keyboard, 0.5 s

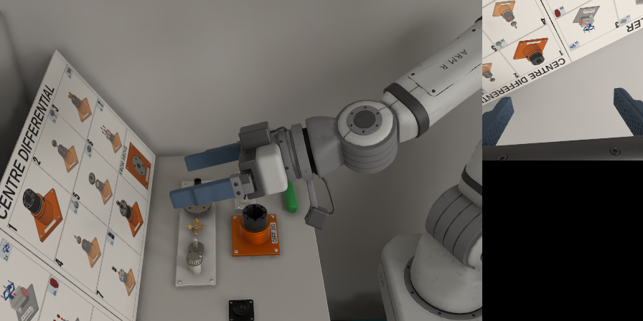R -74 490 535, -97 24 -5, -5 -36 -93, 110. Base. Camera 794, -1 65 76, 100 2 0

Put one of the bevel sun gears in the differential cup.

> a23 f30 w39 i2 e10 l8
